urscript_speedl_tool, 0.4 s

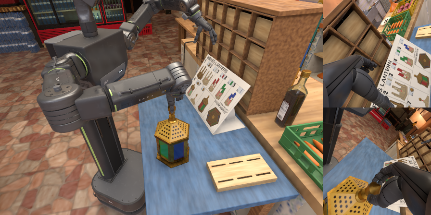R 15 413 548, -1 100 0, 1 0 100, 26, tips 13 20 104, 21 58 106, 5 58 105, -9 36 47, -18 35 43. L 205 297 947, 0 100 0, -92 0 40, 81, tips 13 10 103, 18 -89 104, 3 -90 105, -11 -90 102, -24 -88 86. Base. Camera 683, -4 60 80, 100 6 0

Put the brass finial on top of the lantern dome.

speedl(in_tool([-0.001, -0.002, 0.019, 0.00, 0.00, 0.00]), a=5) # right
rq_move(220) # right
set_thumb([0.000, 0.000, 0.000]) # right
set_index([0.000, 0.000, 0.000]) # right
set_middle([0.000, 0.000, 0.000]) # right
set_ring([0.000, 0.000, 0.000]) # right
set_little([0.000, 0.000, 0.000]) # right
speedl(in_tool([0.000, 0.000, 0.000, 0.00, 0.00, 0.00]), a=5) # left
rq_move(0) # left
set_thumb([0.000, 0.000, 0.000]) # left
set_index([0.000, 0.000, 0.000]) # left
set_middle([0.000, 0.000, 0.000]) # left
set_ring([0.000, 0.000, 0.000]) # left
set_little([0.000, 0.000, 0.000]) # left
set_base([0.000, 0.000, 0.000])
